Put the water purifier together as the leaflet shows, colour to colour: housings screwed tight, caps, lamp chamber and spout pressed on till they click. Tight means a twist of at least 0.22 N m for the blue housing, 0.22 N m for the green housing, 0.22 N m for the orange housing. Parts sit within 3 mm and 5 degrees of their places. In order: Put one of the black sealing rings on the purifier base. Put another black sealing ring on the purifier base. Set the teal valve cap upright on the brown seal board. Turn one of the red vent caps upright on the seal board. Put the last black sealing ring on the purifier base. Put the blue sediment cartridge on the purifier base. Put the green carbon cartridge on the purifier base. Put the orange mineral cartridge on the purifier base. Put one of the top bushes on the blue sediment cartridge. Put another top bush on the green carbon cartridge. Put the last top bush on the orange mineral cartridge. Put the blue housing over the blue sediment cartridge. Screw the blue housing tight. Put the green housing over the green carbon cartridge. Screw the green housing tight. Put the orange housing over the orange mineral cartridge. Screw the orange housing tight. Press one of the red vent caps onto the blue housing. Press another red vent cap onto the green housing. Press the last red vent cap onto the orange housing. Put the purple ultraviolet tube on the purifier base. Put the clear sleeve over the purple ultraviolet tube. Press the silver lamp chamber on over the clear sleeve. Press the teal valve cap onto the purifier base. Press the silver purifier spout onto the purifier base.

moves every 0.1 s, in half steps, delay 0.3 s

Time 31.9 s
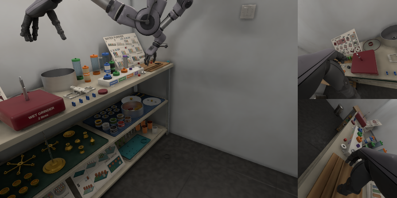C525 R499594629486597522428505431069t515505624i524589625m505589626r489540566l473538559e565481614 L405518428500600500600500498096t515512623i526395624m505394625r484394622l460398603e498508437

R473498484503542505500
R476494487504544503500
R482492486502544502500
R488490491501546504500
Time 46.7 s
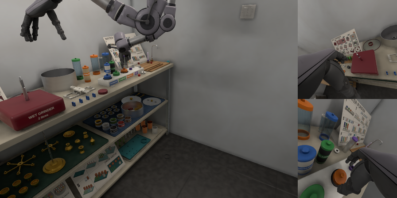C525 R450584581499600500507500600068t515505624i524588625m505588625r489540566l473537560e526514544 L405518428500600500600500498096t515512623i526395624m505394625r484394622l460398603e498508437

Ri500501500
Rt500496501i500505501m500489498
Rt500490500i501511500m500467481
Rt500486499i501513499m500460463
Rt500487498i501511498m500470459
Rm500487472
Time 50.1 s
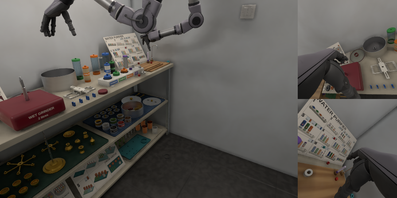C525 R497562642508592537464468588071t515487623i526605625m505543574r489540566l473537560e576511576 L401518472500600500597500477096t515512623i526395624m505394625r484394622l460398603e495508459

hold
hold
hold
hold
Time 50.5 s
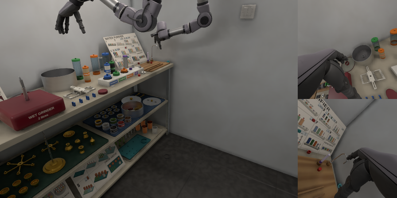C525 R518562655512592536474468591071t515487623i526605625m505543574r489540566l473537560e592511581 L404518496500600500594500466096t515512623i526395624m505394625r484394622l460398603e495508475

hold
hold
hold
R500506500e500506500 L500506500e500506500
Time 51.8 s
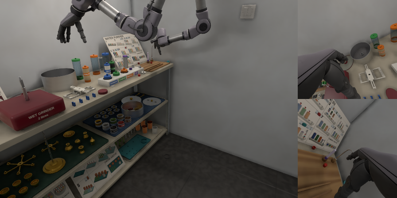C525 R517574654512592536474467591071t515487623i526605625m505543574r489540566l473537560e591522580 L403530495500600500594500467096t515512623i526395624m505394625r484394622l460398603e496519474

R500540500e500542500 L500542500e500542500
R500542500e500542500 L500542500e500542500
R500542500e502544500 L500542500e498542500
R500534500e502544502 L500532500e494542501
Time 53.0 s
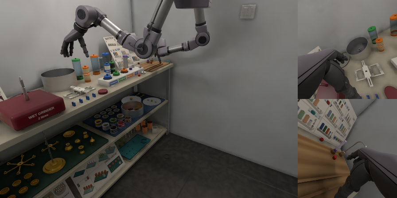C525 R517592654512592536474468591071t515487623i526605625m505543574r489540566l473537560e591541581 L403548495500600500594500467096t515512623i526395624m505394625r484394622l460398603e495538475

R546512547518472480500t500509501i499491500
R551516557519468476500t500511501i499491500
R555518562519464470500t500511500i499490500
R555518562517464468500t500510500i499490500
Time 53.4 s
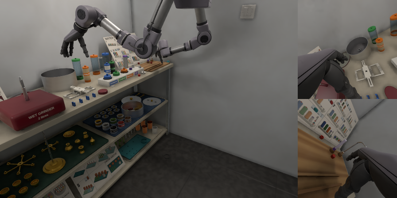C525 R521593659514589543463464586063t515492624i525598626m505543574r489540566l473537560e595540583 L403548495500600500594500467096t515512623i526395624m505394625r484394622l460398603e495538475

R555520560514466466500t500510500i499489500
R550520555513468468500t500510500i499489500
R539518544509474473500t500510500i499489500
R532516533506482477500t500508500i500495500
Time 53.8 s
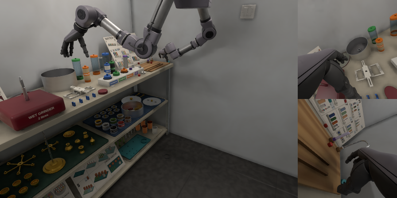C525 R533596672520578559435466568043t515506625i524586626m505543574r489540566l473537560e605533595 L403548495500600500594500467096t515512623i526395624m505394625r484394622l460398603e495538475

R516510518503490488500t500497500
R505504506t500501499i499494499m500500499r500500499l500500499
Rt500499500i500498500m500501500r500501500
Rt500505500
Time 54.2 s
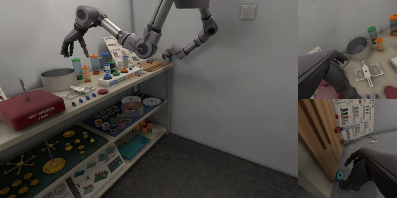C525 R541599681523571567419476554027t515517625i523575626m505543574r489540566l473537560e609527604 L403548495500600500594500467096t515512623i526395624m505394625r484394622l460398603e495538475

Rt500503500i500499500m500500501
Rt500507499i499494499m500500499r500500499l500500499
R498500500t500502500i500501500m500499500r500499500l500500501
hold
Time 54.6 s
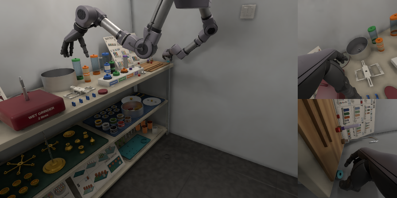C525 R541599681523571567419476553026t515517625i523573626m505544574r489541566l473537559e610526605 L403548495500600500594500467096t515512623i526395624m505394625r484394622l460398603e495538475

R498500498m500500501
hold
hold
hold
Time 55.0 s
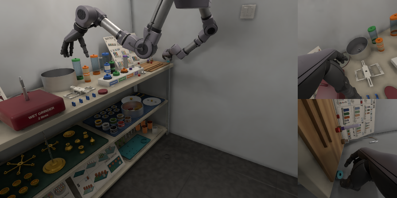C525 R541599681523571567419476553023t515520624i523573626m505543574r489540566l473537560e610526605 L403548495500600500594500467096t515512623i526395624m505394625r484394622l460398603e495538475

R509508507505488511500t500502500i500499500
R515518512508478519500t500507499i499495499m500500499r500500499l500500499
R520526518506482513500t500502500i500499500m500500499r500501500
R508524517t500503500i500498500
R500522514t500498500i500500501m500500501r500500501
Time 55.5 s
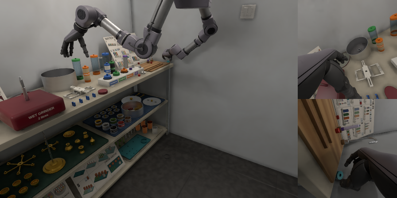C525 R540600681519570569418473551023t515520625i523573626m505543575r489540566l473537560e610526606 L403548495500600500594500467096t515512623i526395624m505394625r484394622l460398603e495538475

R501518512t500499500m500500501l500500501
R501510510
R501506506
R500504504
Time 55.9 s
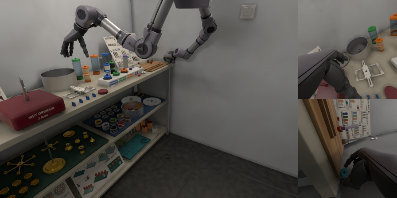C525 R542605685510569572416466543018t515524624i523571626m505543574r489540566l473537559e609524609 L403548495500600500594500467096t515512623i526395624m505394625r484394622l460398603e495538475

R502502504
Rt499499500
hold
R500500504
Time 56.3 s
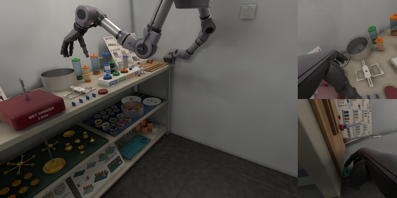C525 R542606686510569572416467544019t516523624i523570626m505543575r489540566l473537560e607525610 L403548495500600500594500467096t515512623i526395624m505394625r484394622l460398603e495538475

Rt498498500
hold
R502498502500502504500t498498500
R502498500503504506500
R502498500503502506500t498498501
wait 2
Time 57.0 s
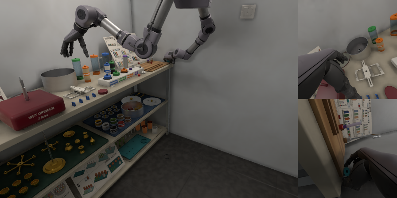C525 R542606686509570571417466544019t516523624i523570626m505543575r489540566l473537560e607525610 L403548495500600500594500467096t515512623i526395624m505394625r484394622l460398603e495538475

Rt498498500
hold
R502500500500506502500
R502500500501510506500
R500500500501508506500
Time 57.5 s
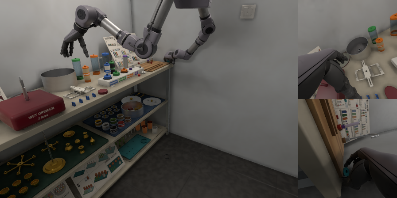C525 R542606686508569572419463545019t515522625i523570626m505543575r489540566l473537560e607525610 L403548495500600500594500467096t515512623i526395624m505394625r484394622l460398603e495538475

hold
Rt500498500
R502500500
Rt501501500i500499499
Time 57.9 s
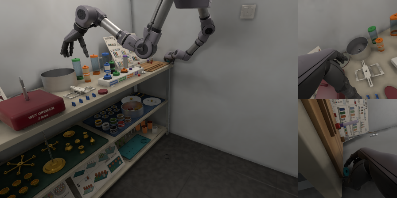C525 R543606686510569572422461549020t514522624i523570626m505543575r489540566l473537560e606527608 L403548495500600500594500467096t515512623i526395624m505394625r484394622l460398603e495538475

R500500500500498498500
R500498500i500499500
R500498500500498498500t501501500
Rt501501500
hold
Rt500501500
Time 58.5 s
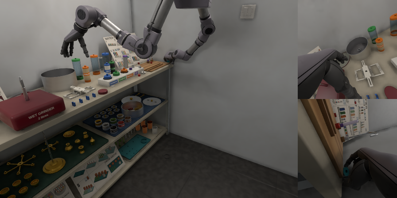C525 R543606686510569572421461548019t514522624i522569625m505543575r489540566l473537560e607526608 L403548495500600500594500467096t515512623i526395624m505394625r484394622l460398603e495538475

hold
R498500500
hold
R498500500
Rt500502500i500497500
Rt500505500i499494500
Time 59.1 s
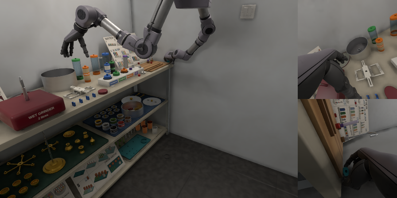C525 R543606686510569572421462548017t515524624i522569626m505543575r489540566l473537560e607526608 L403548495500600500594500467096t515512623i526395624m505394625r484394622l460398603e495538475

Rt500505500i499494500
Rt500505500i499494500
Rt500502500i500499499
Rt501504499i500494498m500500499r500500499l500500499
Rt501508498i499490497m500500497r500500497l500500498
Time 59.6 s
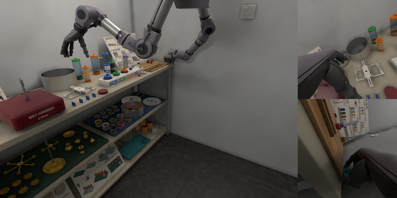C525 R542606686510569572421462548012t515527624i522565626m505543575r489540566l473537560e607526608 L403548495500600500594500467096t515512623i526395624m505394625r484394622l460398603e495538475

Rt501510497i499487496l500500497
Rt501510497m500500497r500500497
Rt502511497m500500497r500500497l500500497
Rm500500497r500500497
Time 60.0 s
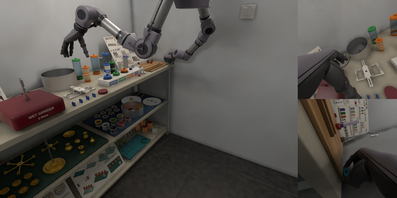C525 R542606686510569572421462548010t515529624i522563626m505544573r489540565l473537559e607526608 L403548495500600500594500467096t515512623i526395624m505394625r484394622l460398603e495538475

Rm500500497r500500497l500500498
Rm500500497r500500497l500500498
hold
R500498500m500500497r500501497l500501498
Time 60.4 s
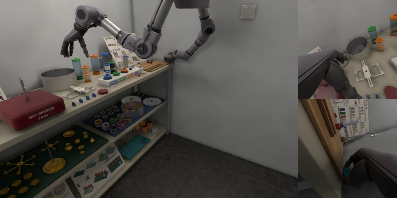C525 R542606686510569572421462548009t514529624i522563626m505544569r489540561l473537555e607526608 L403548495500600500594500467096t515512623i526395624m505394625r484394622l460398603e495538475

R500496500
R500492498m500500497l500501498
R500490498m500501498r500501499
R502486496
